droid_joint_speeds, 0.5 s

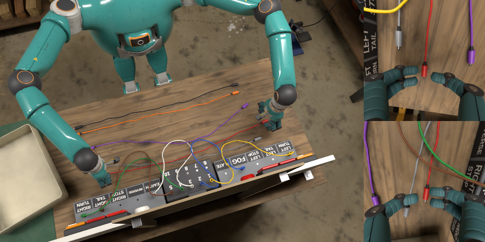R joints 116 59 -105 69 -68 74 -156, 614 -273 27, -2 -1 -100, 100 9 -2, 19, tips 0 -19 128, 12 16 129, -12 17 130. L joints 118 70 -115 65 -61 71 -161, 601 406 32, 0 0 -100, -99 -14 0, 22, tips 0 20 130, 12 -19 131, -12 -19 131. Torso joints 419. Base. Camera 884 -59 1110, -33 12 -94, 30 95 1

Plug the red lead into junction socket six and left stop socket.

[-0.01, 0.00, 0.00, -0.01, 0.00, -0.02, 0.03, 0.82, 0.000, -0.001, 0.002, 0.000, 0.004, 0.002, 0.000, 0.003, 0.002, -0.01, 0.00, 0.00, 0.00, 0.00, -0.01, 0.00, 0.82, 0.000, 0.000, 0.000, 0.000, 0.000, 0.000, 0.000, 0.000, 0.000, 0.000, 0.000, 0.000, 0.000]
